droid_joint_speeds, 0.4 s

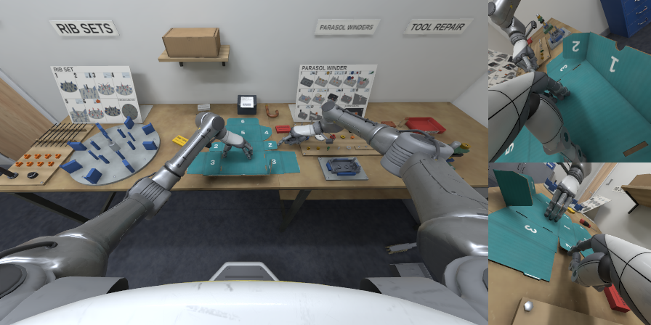R joints 58 44 -62 54 130 -58 -82, 730 -244 1, 5 25 -97, 20 94 26, 0, tips 27 85 102, 31 114 133, 6 44 71, -10 41 63. L joints 40 16 -28 84 63 -83 -47, 648 33 11, 2 -3 -100, -2 100 -3, 104, tips 9 11 132, 25 -112 135, 7 -113 135, -11 -113 131. Torso joints 695. Base. Head 0 52. Camera 129 -2 622, 62 0 -78, 0 -100 0

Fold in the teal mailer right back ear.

[0.03, 0.05, -0.02, 0.17, 0.12, 0.09, 0.06, 1.00, 0.000, 0.000, 0.000, 0.001, 0.006, -0.006, 0.000, 0.000, 0.000, 0.000, 0.000, 0.000, 0.00, 0.00, 0.00, -0.01, 0.00, 0.00, -0.01, 0.11, 0.000, 0.000, 0.000, 0.000, 0.000, 0.000, 0.000, 0.000, 0.000, 0.000, 0.000, 0.000, 0.002, 0.000, 0.000, 0.000, 0.00, 0.00]
